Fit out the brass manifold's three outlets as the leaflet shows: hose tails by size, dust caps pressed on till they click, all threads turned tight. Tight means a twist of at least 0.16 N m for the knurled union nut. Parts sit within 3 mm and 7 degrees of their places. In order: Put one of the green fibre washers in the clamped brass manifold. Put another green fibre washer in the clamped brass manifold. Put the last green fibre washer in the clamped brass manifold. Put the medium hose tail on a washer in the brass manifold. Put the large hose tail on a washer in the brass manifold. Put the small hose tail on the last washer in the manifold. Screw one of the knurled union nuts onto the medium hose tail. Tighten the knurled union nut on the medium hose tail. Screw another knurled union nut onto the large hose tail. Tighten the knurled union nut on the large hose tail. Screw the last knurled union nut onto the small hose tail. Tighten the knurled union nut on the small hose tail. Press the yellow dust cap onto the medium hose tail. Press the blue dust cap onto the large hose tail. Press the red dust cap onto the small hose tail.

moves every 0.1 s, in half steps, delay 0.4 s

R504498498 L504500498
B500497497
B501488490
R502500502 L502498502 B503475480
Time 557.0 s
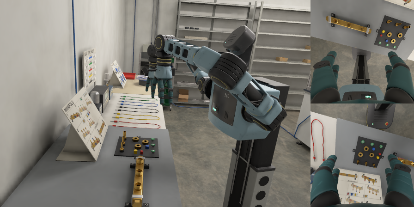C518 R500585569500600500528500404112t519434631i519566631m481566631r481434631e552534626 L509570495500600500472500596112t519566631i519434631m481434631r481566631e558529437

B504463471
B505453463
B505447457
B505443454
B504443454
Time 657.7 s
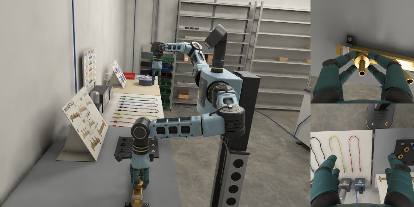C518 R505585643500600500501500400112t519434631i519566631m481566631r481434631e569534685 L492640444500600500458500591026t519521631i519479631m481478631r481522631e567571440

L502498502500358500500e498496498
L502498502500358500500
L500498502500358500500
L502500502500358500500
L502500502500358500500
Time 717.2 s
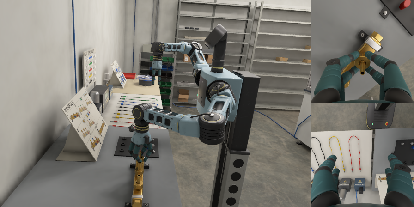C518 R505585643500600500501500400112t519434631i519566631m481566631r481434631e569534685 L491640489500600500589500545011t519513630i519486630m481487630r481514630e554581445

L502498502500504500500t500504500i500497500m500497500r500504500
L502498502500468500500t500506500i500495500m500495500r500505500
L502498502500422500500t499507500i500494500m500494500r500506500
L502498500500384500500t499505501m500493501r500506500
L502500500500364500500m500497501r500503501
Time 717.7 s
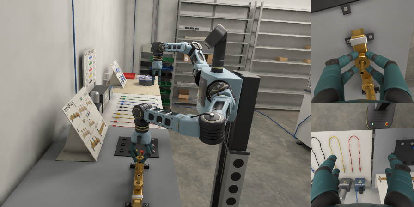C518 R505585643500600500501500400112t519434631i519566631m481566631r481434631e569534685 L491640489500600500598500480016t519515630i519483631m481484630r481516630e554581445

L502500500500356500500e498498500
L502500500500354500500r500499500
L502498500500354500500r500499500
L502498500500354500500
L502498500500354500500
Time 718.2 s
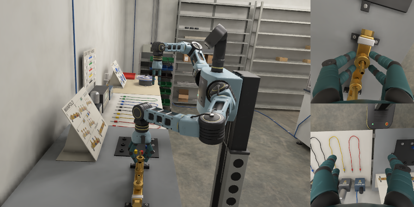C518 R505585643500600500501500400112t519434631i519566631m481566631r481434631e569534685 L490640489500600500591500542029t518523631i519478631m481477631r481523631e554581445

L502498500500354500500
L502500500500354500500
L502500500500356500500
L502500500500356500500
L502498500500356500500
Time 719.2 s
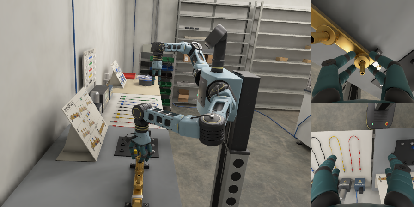C518 R505585643500600500501500400112t519434631i519566631m481566631r481434631e569534685 L491640489500600500419500559030t518523631i519477631m481477631r481522631e554582446

L502498500500354500500
L502498500500354500500
L502498500500354500500
L502500500502354500500t500498500i500502500m500503499r500497499
L502500500502356500500t500494498i500508498m500510497r500490497
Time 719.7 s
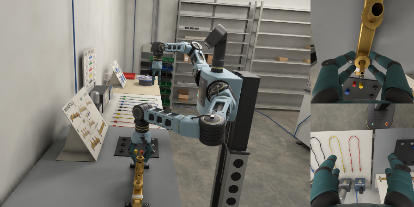C518 R505585643500600500501500400112t519434631i519566631m481566631r481434631e569534685 L490640489500600500408500460030t518523631i519477631m481477631r481522631e554582445

L502500500502356500500t500495500i500504500m500505500r500495500
L502500500500356498500i500503501m500503501r500497501
L502498500500378500500t500497501i500502501m500502501r500503501
L502498502500422500500t500501501i500503501m500504501
Lt500502500i500504500m500504500r500503500
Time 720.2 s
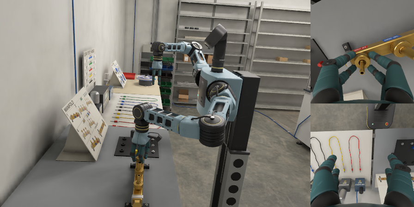C518 R505585643500600500501500400112t519434631i519566631m481566631r481434631e569534685 L490640489499600500487500401022t518519630i519481630m481482630r481517630e554583446

Lt500497499i500503499m500503499r500496499
Lt500491497i500509496m500510495r500488496
Lt500489496i500512495m500513494r500485495
L502498500500508500500t500491497
L502498500500546500500m500513495
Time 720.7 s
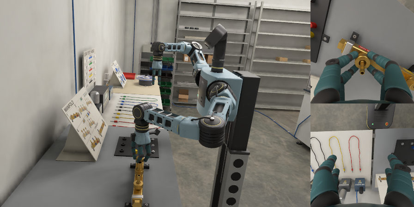C518 R505585643500600500501500400112t519434631i519566631m481566631r481434631e569534685 L490640489500600500550500413018t518519631i519485631m481484632r481520631e554584446

L502498500500592500500r500489496
L502498500500626500500e498490498
L502498500500642500500t499492497i500513494m500514494r500487495
L502498500500646500500t499490496i500515493m500516493r500485494
L502498500500646500500t499489496i500517492m500518492r500483493
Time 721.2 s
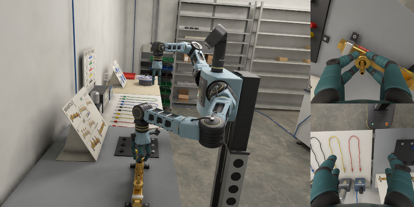C518 R505585643500600500501500400112t519434631i519566631m481566631r481434631e569534685 L490640489500600500539500408013t519515630i519486630m481486630r481516630e554584446

L502498500500646502500
L502498500500646502500i500516493m500517492
L502498500498648502500
L500498500498648500500
L500498500498648500500
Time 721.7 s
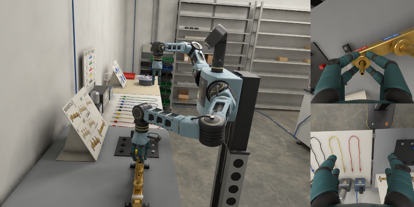C518 R505585643500600500501500400112t519434631i519566631m481566631r481434631e569534685 L491640489500600500444500417012t519515630i519487630m481486630r481515630e554583446

L500498500500646500500
L500498502500646502500
L500498502500646502500
L500498502500648502500
L500498502500648500500
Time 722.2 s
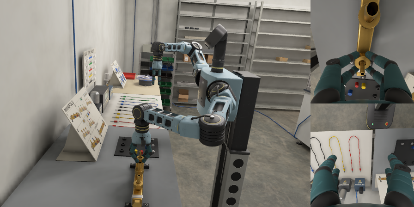C518 R505585643500600500501500400112t519434631i519566631m481566631r481434631e569534685 L491640489500600500400500507012t519514630i519486630m481486630r481514630e554582446

L500498502500648500500e498488498
L502498502500646502500
L502498502500646502500
L502498502500646502500
L502498502500646500500
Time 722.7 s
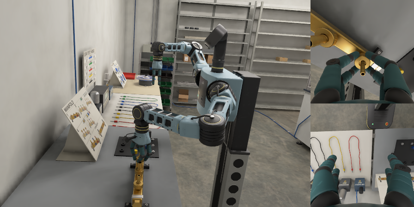C518 R505585643500600500501500400112t519434631i519566631m481566631r481434631e569534685 L491640489500600500456500590011t519514630i519486630m481486630r481514630e554582446

L502498502500646500500
L502498502500648500500
L502498502500648500500
L502498502500648502500
L502498502500640502500i500515493
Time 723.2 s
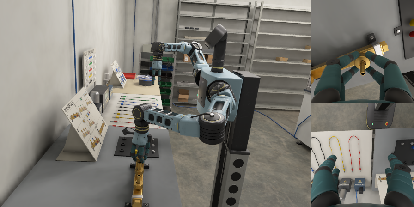C518 R505585643501600500501500400112t519434631i519566631m481566631r481434631e569534685 L491640489500600500555500583011t519514630i519486630m481486630r481514630e554581445

L502498502500602500500t500494498i500510496m500511495r500490496
L502498502500558500500t500502500i500499499m500500499r500500499
L502498502500518500500t499508501i500492501m500492501r500507501
L502498502500488500500t499508501i500491501m500492501r500508501
L502498502500446500500t499507501i500492501m500492501r500507501
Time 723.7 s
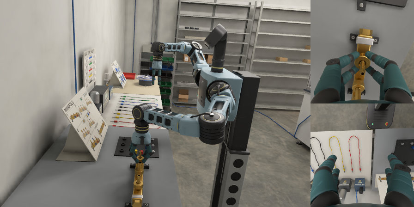C518 R505585643500600500501500400112t519434631i519566631m481566631r481434631e569534685 L490641489500600500600500496011t519514630i519486630m481486630r481514630e554580445

L502498500500404500500t500503500i500496500m500496500
L502498500500374500500t500501500i500499500m500499500r500501500
L502500500500362500500t500499500
L502500500500358500500
L502500500500358500500
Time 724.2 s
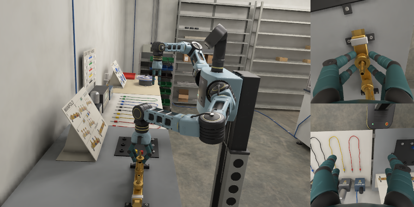C518 R505585643500600500501500400112t519434631i519566631m481566631r481434631e569534685 L490640489500600500600500496030t518523631i519477631m481478631r481522631e554581445

L502498500500358500500
L502498500500358500500e498496500
L502498500500358500500
L502498500500358500500
L504500500500358500500
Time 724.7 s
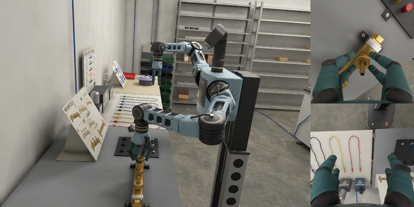C518 R505585643500600500501500400112t519434631i519566631m481566631r481434631e569534685 L490640489500600500560500580029t518523631i519477631m481477631r481523631e554582446

L502500500500358500500
L502500500500358500500
L502498500500356500500
L502498500500356500500
L502498500500358500500
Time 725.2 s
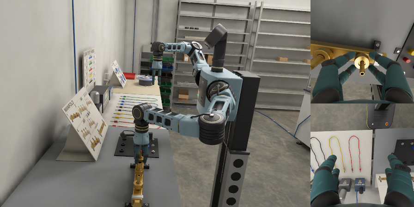C518 R505585643500600500501500400112t519434631i519566631m481566631r481434631e569534685 L490640489500600500464500593029t518522631i519477631m481477631r481523631e554581445

L502498502500358500500
L502500502500358500500
L502500502500358500500
L502500500500358500500
L502498500500358500500t500496499i500505499m500506499r500494499e498498500
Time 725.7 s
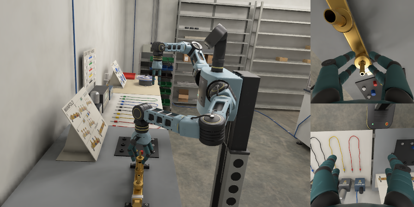C518 R505585643500600500501500400112t519434631i519566631m481566631r481434631e569534685 L490640489500600500402500518029t518522631i519477631m481477631r481523631e554582446

L502500500502358500500t500495500i500504500m500505500r500496500
L502498500502358500500i500504500m500505500r500496500
L502498500502364500500t500496501i500503501m500504501r500496501
L502498500500402500500t500501500i500504500m500504500
L502500502500446500500t500501500i500504500m500505500r500496500
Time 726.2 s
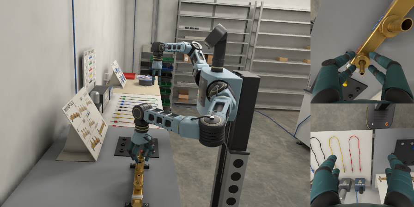C518 R505585643500600500501500400112t519434631i519566631m481566631r481434631e569534685 L490640489500600500433500426025t518520631i519479630m481480631r481521631e554583446

Lt500498499i500501500m500502499r500499500
Lt500492498i500507498m500508497r500492497
Lt500488496i500513495m500513494r500486494
Lm500513495
L502498500500524500500i500513495m500513495r500487495
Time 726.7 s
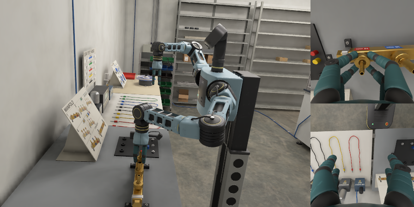C518 R505585643500600500501500400112t519434631i519566631m481566631r481434631e569534685 L490640489500600500499500400019t518519631i519483631m481485631r481516631e554583446

L502498500500564500500
L502498500500602500500m500512495
L502498500498626500500i500514494m500512495r500487495
L502498500498634502500t499490497i500516493m500514494r500485494
L502498500500636502500t499489496i500518492m500516493r500484493
